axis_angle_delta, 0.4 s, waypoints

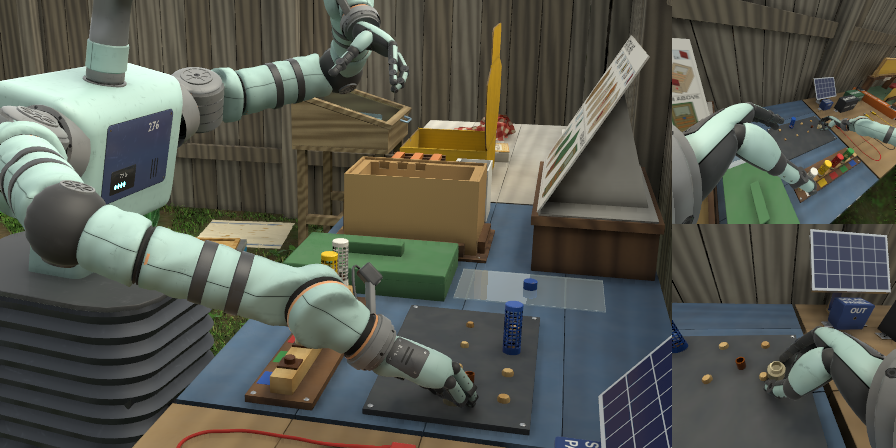R 720 -276 870, 21 63 -75, 95 -32 0, 21, tips 13 16 104, 13 63 105, 5 37 62. L 481 86 1185, -9 -78 -62, -99 2 13, 81, tips 13 10 103, 18 -89 104, 3 -89 105. Base. Camera 926 -1178 1351, -35 89 -29, 93 36 0

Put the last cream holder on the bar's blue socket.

right position: 0.0 0.0 0.0; rotation: -0.67 0.49 -0.55 0.5; gripper: 1.0; thumb: 0.0 0.7 0.0; index: 0.0 -0.9 0.0; middle: 0.0 0.0 -0.1
left position: 0.0 0.0 0.0
base: 0.0 0.0 0.0
